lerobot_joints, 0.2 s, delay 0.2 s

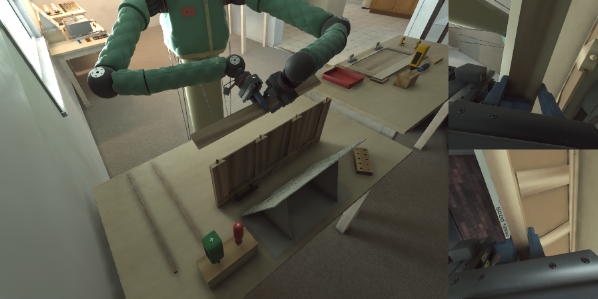R joints 70 24 -88 114 15 -70 -15, 761 140 296, 78 34 -53, -48 -21 -85, 19. L joints 70 40 -71 92 106 -104 -12, 746 168 305, -48 -21 -85, 78 34 -53, 55. Torso joints 831. Base. Camera 1436 -133 782, -71 11 -69, 22 97 -7
{"right_j1.pos": 69.7, "right_j2.pos": 24.1, "right_j3.pos": -87.8, "right_j4.pos": 113.6, "right_j5.pos": 15.1, "right_j6.pos": -70.4, "right_j7.pos": -15.2, "right_grip.pos": 17, "left_j1.pos": 70.0, "left_j2.pos": 39.8, "left_j3.pos": -71.1, "left_j4.pos": 91.9, "left_j5.pos": 106.0, "left_j6.pos": -104.3, "left_j7.pos": -12.0, "left_grip.pos": 50, "t1.pos": 830.7, "forward.pos": 0.0, "left.pos": 0.0, "turn_left.pos": 0.0}

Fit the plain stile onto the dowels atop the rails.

{"right_j1.pos": 69.8, "right_j2.pos": 24.0, "right_j3.pos": -87.8, "right_j4.pos": 113.6, "right_j5.pos": 15.3, "right_j6.pos": -70.4, "right_j7.pos": -15.3, "right_grip.pos": 0, "left_j1.pos": 70.0, "left_j2.pos": 39.7, "left_j3.pos": -71.1, "left_j4.pos": 91.9, "left_j5.pos": 106.0, "left_j6.pos": -104.3, "left_j7.pos": -12.0, "left_grip.pos": 73, "t1.pos": 830.9, "forward.pos": -0.2, "left.pos": -0.1, "turn_left.pos": 0.0}
